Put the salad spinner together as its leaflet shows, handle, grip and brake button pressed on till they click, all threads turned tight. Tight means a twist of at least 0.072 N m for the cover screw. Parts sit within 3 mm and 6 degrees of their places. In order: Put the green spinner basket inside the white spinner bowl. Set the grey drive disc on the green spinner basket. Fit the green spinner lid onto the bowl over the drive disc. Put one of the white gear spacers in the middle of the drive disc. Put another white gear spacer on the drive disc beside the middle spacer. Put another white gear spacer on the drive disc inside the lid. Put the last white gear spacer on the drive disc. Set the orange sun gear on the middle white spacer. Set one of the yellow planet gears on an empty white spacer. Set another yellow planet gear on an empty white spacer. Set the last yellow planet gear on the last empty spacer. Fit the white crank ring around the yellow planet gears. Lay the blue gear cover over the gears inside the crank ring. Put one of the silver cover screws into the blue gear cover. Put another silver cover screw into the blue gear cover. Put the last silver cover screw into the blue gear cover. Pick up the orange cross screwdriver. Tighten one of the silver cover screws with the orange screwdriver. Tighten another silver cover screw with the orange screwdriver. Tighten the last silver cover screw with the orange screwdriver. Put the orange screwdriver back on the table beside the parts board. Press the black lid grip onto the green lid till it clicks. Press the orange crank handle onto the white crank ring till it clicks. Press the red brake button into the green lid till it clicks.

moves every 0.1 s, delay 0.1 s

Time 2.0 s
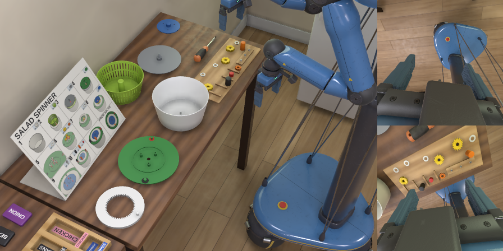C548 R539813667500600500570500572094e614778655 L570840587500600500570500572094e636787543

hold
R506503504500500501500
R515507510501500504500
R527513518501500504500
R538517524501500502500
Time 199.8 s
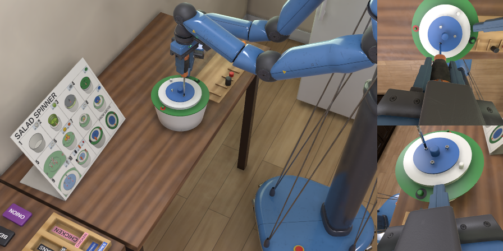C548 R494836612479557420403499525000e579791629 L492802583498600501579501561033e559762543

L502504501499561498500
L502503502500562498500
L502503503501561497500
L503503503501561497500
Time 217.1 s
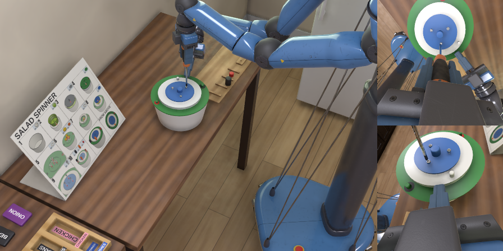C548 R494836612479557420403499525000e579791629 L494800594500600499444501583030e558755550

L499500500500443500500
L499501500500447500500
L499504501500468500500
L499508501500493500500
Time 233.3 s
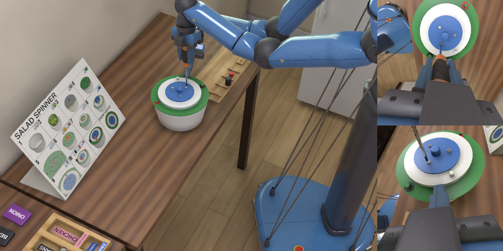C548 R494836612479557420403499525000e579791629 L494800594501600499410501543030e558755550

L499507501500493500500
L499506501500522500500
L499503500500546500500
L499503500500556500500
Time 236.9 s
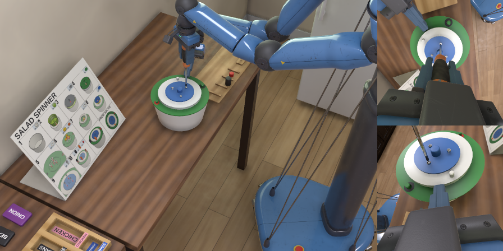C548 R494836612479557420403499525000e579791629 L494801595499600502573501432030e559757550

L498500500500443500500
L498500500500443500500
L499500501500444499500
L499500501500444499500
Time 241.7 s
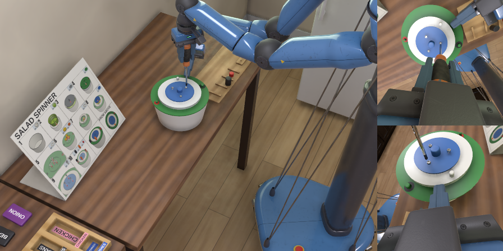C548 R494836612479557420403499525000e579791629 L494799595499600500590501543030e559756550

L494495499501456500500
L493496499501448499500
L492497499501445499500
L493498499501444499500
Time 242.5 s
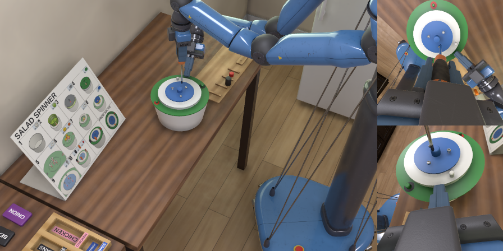C548 R494836612479557420403499525000e579791629 L489796594499600500459499591030e555750550

L493499498501443500500
L493500499501443500500
L493501499500444499500
L492500499500444499500
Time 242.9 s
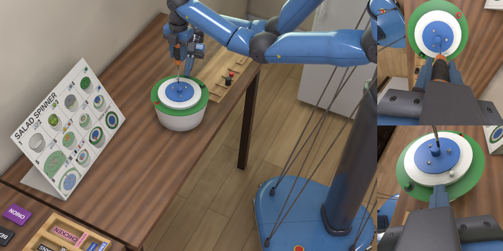C548 R494836612479557420403499525000e579791629 L487796593499600501404499529030e553747550

L493500499501444500500
L493501499501446500500
L494503499500456499500
L495503499500467499500
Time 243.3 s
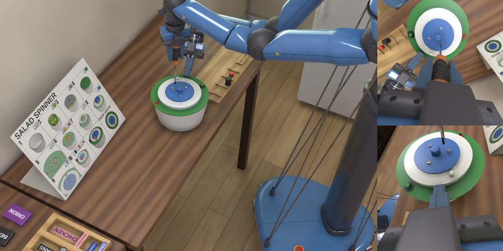C548 R494836612479557420403499525000e579791629 L484796592499600501413500450030e551744550

L497502500500481500500
hold
hold
hold
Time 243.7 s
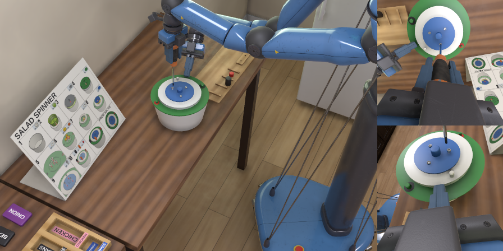C548 R494836612479557420403499525000e579791629 L483797592499600501428500431030e551744550

L498504502
L496507503
L497505503
hold
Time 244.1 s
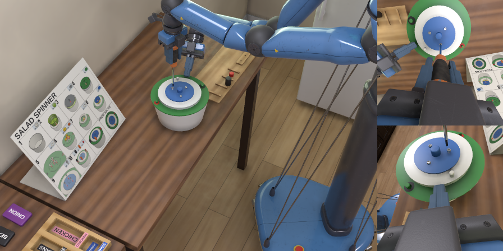C548 R494836612479557420403499525000e579791629 L483799592500600501427500431030e551742550

L499501501
L499503500
L499507500
L499509500500504500500
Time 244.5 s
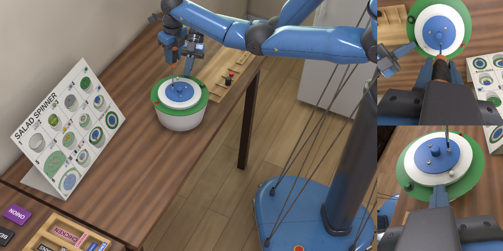C548 R494836612479557420403499525000e579791629 L483800593499600501427500431030e551742550

L499506500500525500500
L499503500499547500500
L499503499499556500500
L499503499499558500500
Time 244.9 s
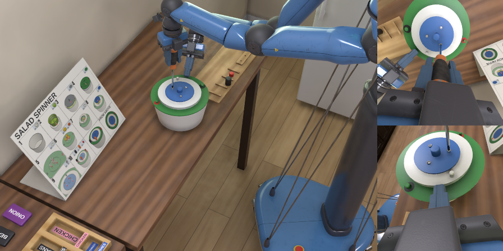C548 R494836612479557420403499525000e579791629 L482801592499600500408499462030e550742550

L499503499499559500500
L499503500499560500500
L499503500499559500500
L499503500499559500500
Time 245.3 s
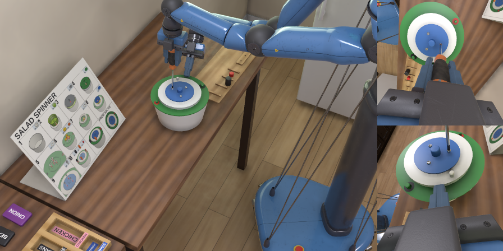C548 R494836612479557420403499525000e579791629 L482801592498600500417498556030e551743550

L498503500499559499500
L498503500499559499500
L499503500499559500500
L500503501499559500500
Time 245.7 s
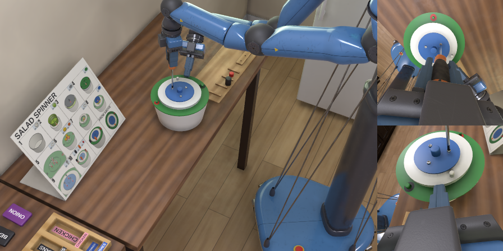C548 R494836612479557420403499525000e579791629 L481801592498600501491499600030e550742550

L500503501498559500500
L500503501498559500500
L500503500499559500500
L500503500499559500500
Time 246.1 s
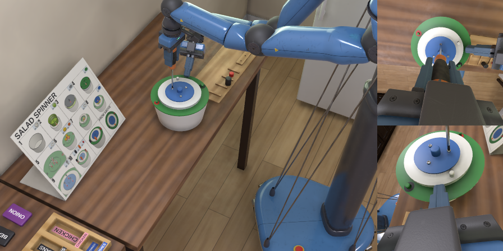C548 R494836612479557420403499525000e579791629 L481801593497600501572501570030e551742550

L500503500498559500500
L500503501498559500500
L500503500498559501500
L500503500499559501500
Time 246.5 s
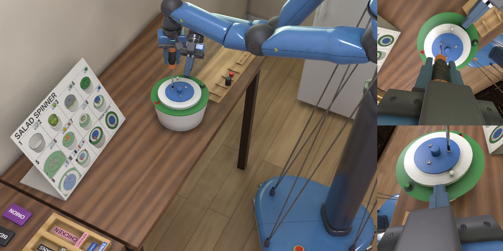C548 R494836612479557420403499525000e579791629 L482801593498600502599502489030e551742550

L500503500499559501500
L500503500498559501500
L500503500498559501500
L500503500499559500500
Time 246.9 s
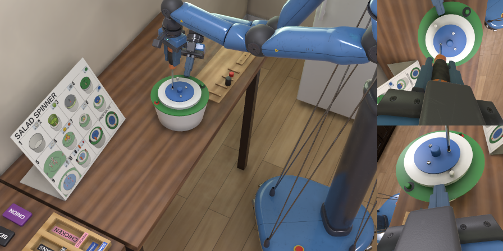C548 R494836612479557420403499525000e579791629 L482801593498600502554503416030e551742550

L499503499499559500500
L500503499499555501500
L500503500499534501500
L499503500500512500500
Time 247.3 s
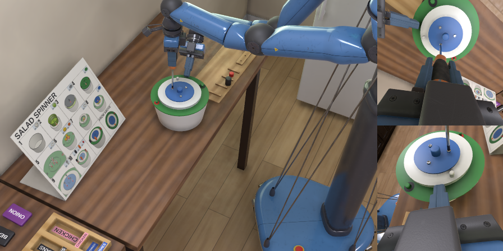C548 R494836612479557420403499525000e579791629 L482801593499600502476501403030e551742550

hold
hold
L499499501500498500500
L499496501500491500500
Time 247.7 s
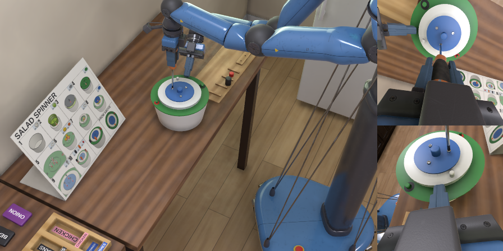C548 R494836612479557420403499525000e579791629 L482801593499600502472502404030e551743550

L498495501500472499500
L498497501501453499500
L498500500501445499500
L499501500500444499500
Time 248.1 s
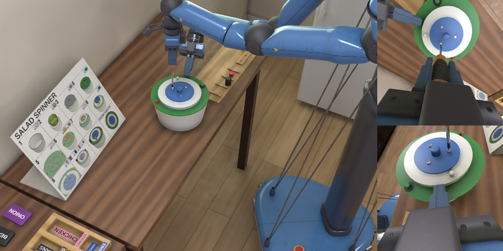C548 R494836612479557420403499525000e579791629 L482800593499600502512502401030e550742550

L498500500500444499500
L498500501501443500500
L498500500501443500500
L498500500501443499500
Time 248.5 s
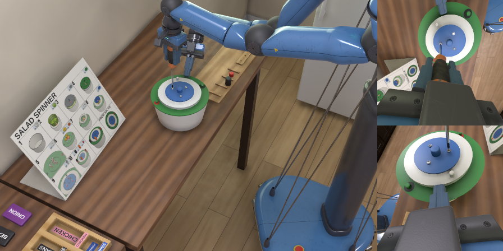C548 R494836612479557420403499525000e579791629 L482800593498600502589503454030e551743550

L498500500501443499500
L499500500501443499500
L499501499501444499500
L499501499501443499500
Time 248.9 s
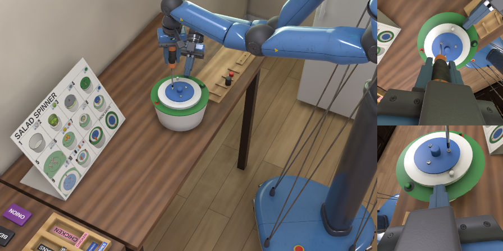C548 R494836612479557420403499525000e579791629 L481800593498600501596502527030e551742550

L499500499501443499500
L499500500501443499500
L499500500501443499500
L500500500501443499500
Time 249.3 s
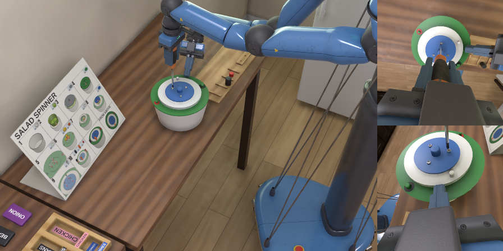C548 R494836612479557420403499525000e579791629 L481800592498600501532500595030e550742550

L500500500501443499500
L500501500501443499500
L500500500500444499500
L500500500500444499500
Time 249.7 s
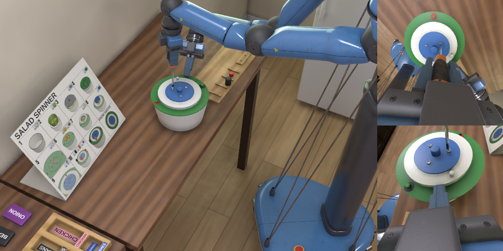C548 R494836612479557420403499525000e579791629 L482800592499600500449499586030e550742550

L500500501501443500500
L500502501501447500500
L500505501501467499500
L499507500500492500500
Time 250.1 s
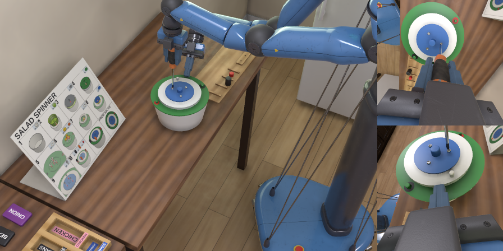C548 R494836612479557420403499525000e579791629 L482800592499600500403499525030e550742550

L498506500499522500500
L498506500499546501500
L498506499499556501500
L497506499499558500500
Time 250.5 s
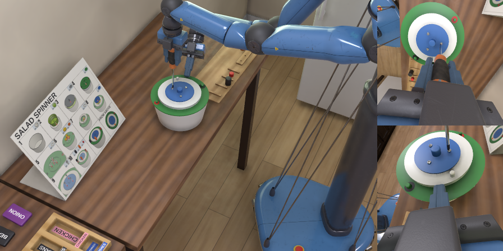C548 R494836612479557421403499525000e579791629 L482800592498600500421498561030e551742550

L497506499499559500500
L498506500498559501500
L498506500498559502500
L498506500498559501500
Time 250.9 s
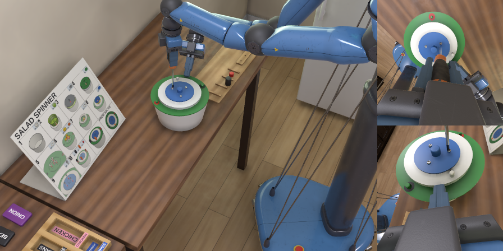C548 R494836612479557421403499525000e579791629 L482800592498600501496499600030e550742550

L498506500498559501500
L498506500498558501500
L498507500498558501500
L498507499498559501500
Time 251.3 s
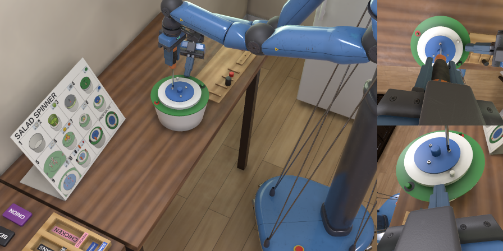C548 R494836612479557421403499525000e579791629 L482800593498600502566500575030e550741550

L499507499499559501500
L499507499498559502500
L499507500498559502500
L498507499498558501500
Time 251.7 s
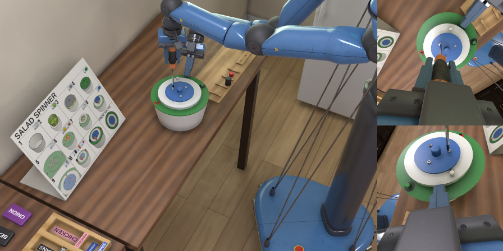C548 R494836612479557421403499525000e579791629 L482800593498600502599502486030e550742550

L498507499499558501500
L498507499499559502500
L499507499498559502500
L498507499498559502500
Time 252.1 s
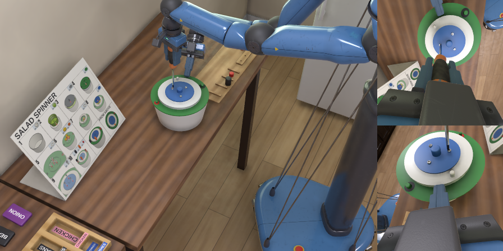C548 R494836612479557421403499525000e579791629 L482800593500600503562502422030e550741550

L498507499499559502500
L498507499499555502500
L498507499499534501500
L497507499499513501500
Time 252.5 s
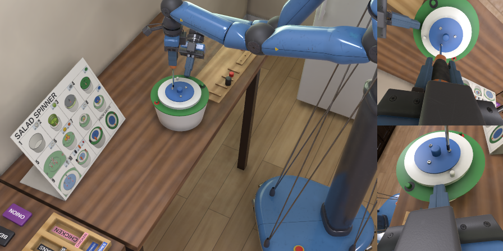C548 R494836612479557421403499525000e579791629 L483800593500600502476502403030e550741550

hold
hold
L497503499500498501500
L497499499500491501500
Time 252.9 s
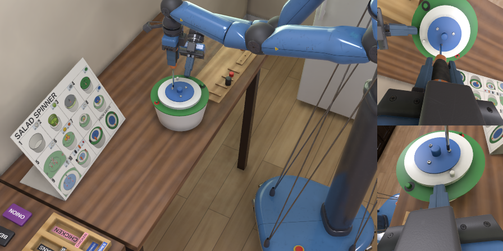C548 R494836612479557420403499525000e579791629 L483800593500600502472502404030e550742550

L497498500500472500500
L499499501500454499500
L499500501500446499500
L498500501501444499500
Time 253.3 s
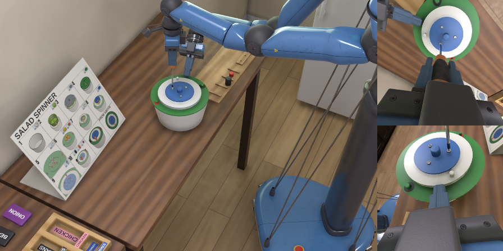C548 R494836612479557420403499525000e579791629 L482800593499600502512502401030e550742550

L498500501501443500500
L498500500501443499500
L498500500501443499500
L498500499501443499500
